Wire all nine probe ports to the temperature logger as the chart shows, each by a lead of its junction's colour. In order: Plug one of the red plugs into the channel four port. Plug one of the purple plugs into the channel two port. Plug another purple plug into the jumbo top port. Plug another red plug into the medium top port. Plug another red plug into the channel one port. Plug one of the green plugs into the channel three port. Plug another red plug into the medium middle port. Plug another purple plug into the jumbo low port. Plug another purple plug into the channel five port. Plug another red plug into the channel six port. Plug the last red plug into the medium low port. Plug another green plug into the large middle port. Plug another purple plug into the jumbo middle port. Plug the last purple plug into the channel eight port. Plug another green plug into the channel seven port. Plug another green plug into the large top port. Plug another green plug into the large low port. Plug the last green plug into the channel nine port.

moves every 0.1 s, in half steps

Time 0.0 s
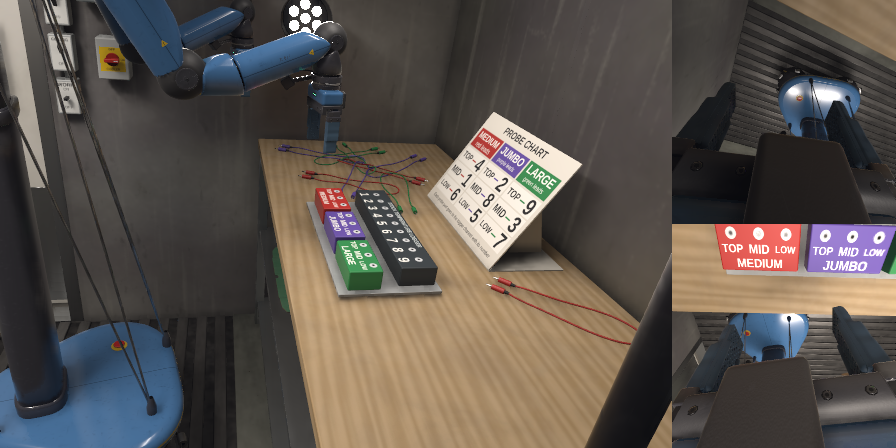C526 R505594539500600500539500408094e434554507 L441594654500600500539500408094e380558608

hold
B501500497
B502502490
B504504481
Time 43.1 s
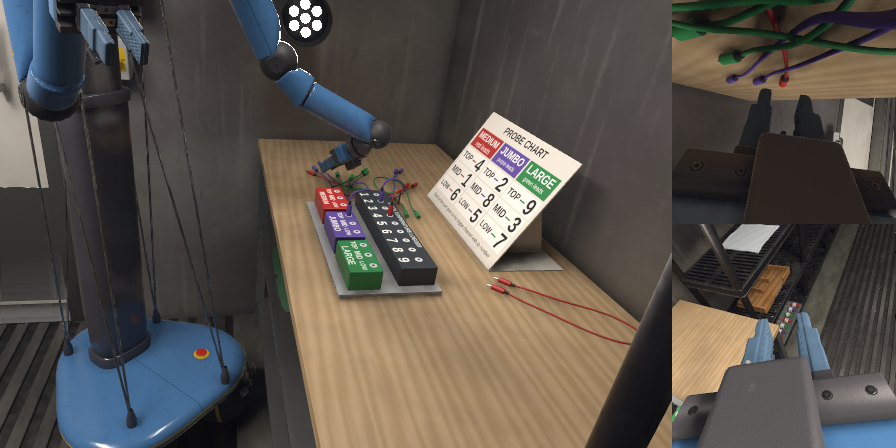C526 R447528401557536427421500438027e379565487 L511635615446564554430500429027e474556583

L500502500500500500500
hold
L500498500
hold
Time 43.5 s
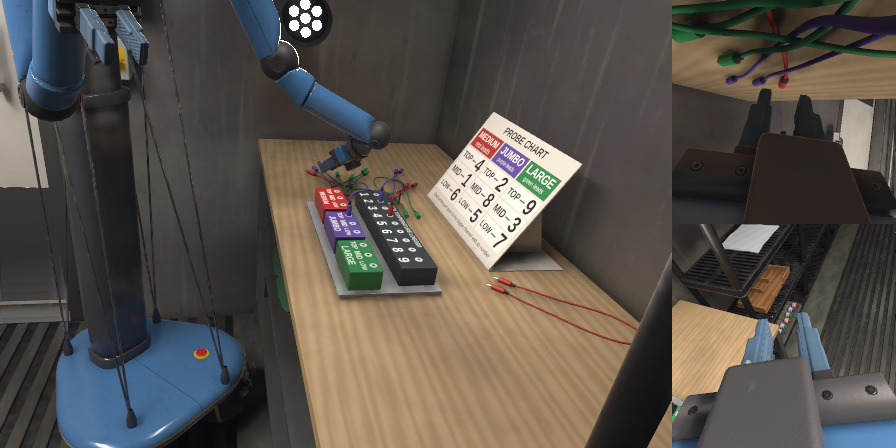C526 R446528401557536427421500438027e379565487 L511635615446564554430500429027e475556583

L500500500500500500491
L486506512
L468512532
L456520541
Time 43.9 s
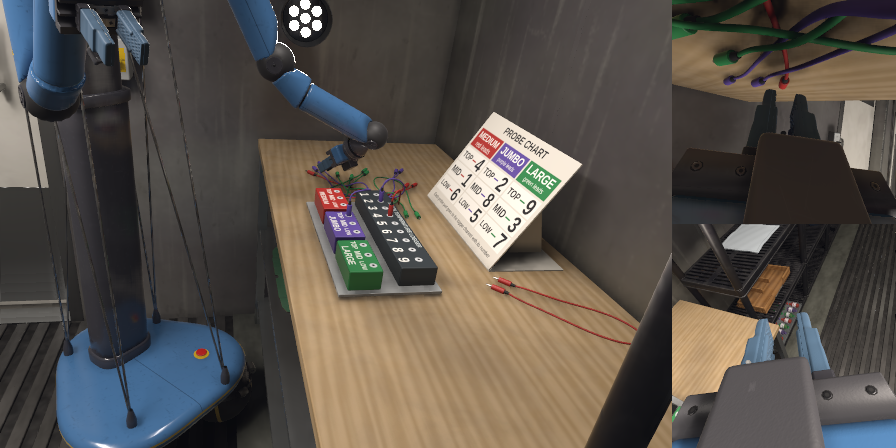C526 R447528401557537427421500438027e379565487 L508637618446564554430500429018e471557585

L460524539
L468524529
L480522518
R502500499 L492518509
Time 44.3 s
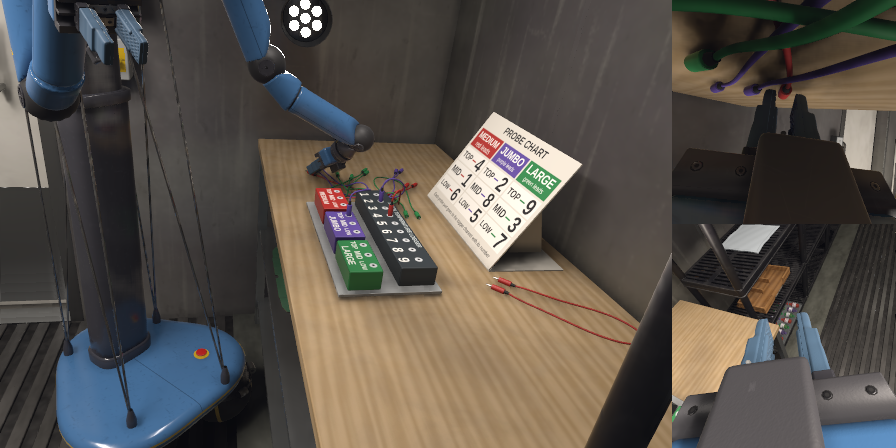C526 R446528401557536427421500438027e379565487 L500642625446564554430500429018e467559587

L498510504
L498504501
hold
L498502501500500500482
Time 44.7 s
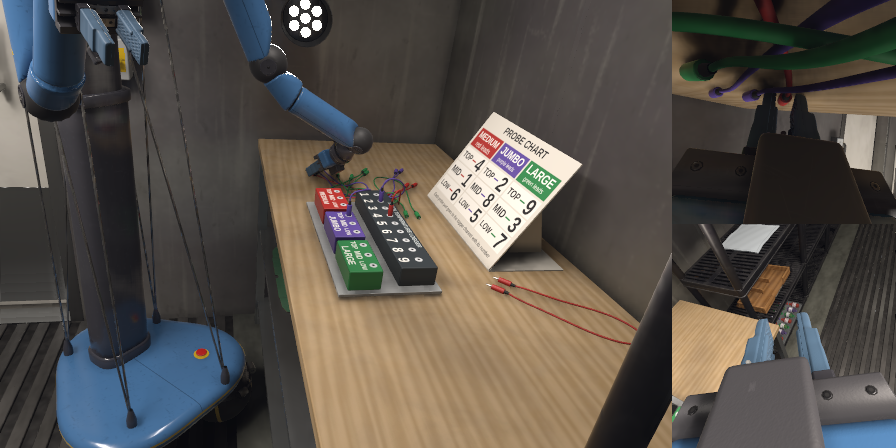C526 R447528401557536427421500438027e379565487 L500644625446564554430500429017e468559587

hold
hold
hold
L501502502
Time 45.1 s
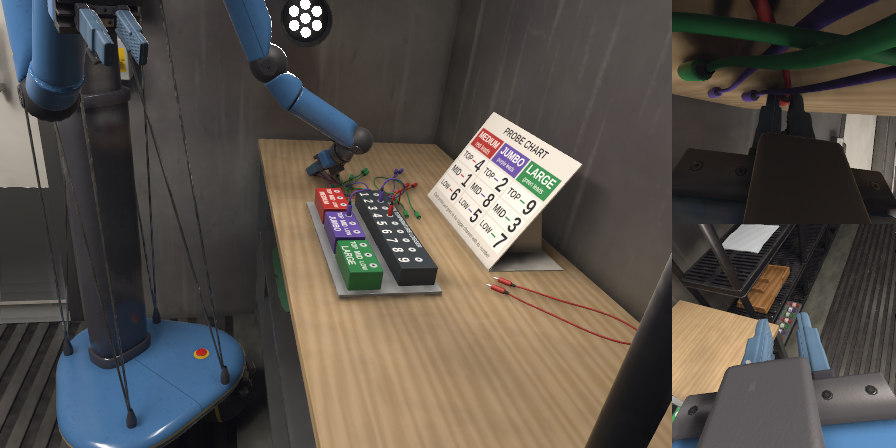C526 R446528401557536427421500438027e379565487 L500644625445564554430500429010e468559587

hold
hold
hold
L501484502
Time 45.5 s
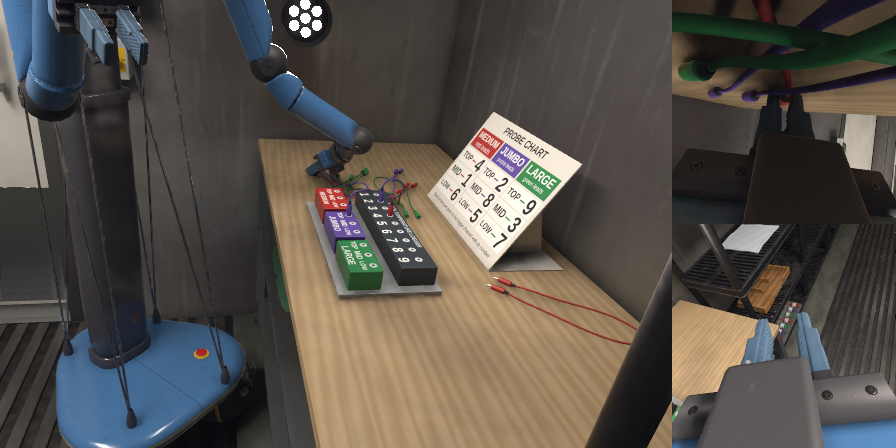C526 R446528401557536427421500438027e379565487 L500644625445564554430500429010e468559587

L501468502
L500456500502500496500
L501448497504500491500
L502442495506500485500
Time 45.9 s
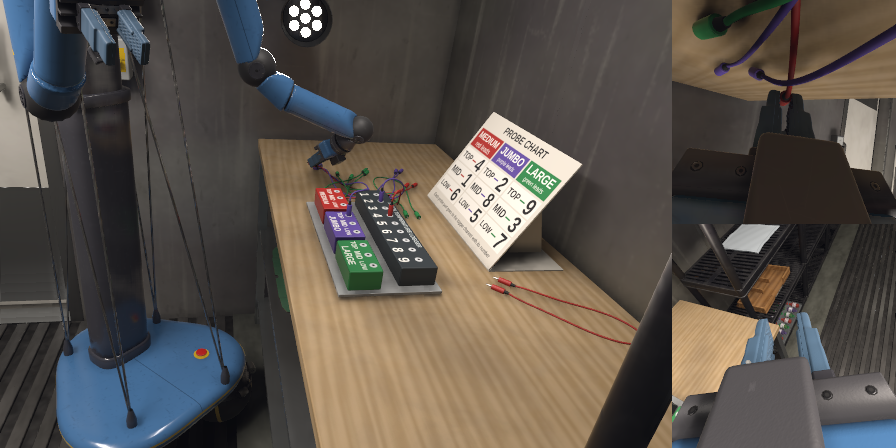C526 R447528401557536427421500438027e379565487 L501636625447565554430503429010e459562586

L502438492507498480500
L506434490508496473500
L508430486509496467500
L508428482511496462500
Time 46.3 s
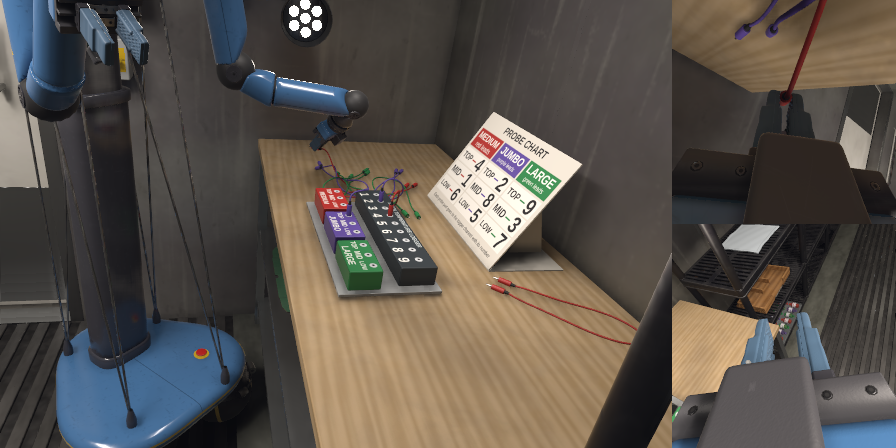C526 R447528401557536427421500438027e379565487 L502622623459571557433519428010e446564584

L510426476508494457500
L512424468505492451500
L515426457503490448500
L520432445498490444500
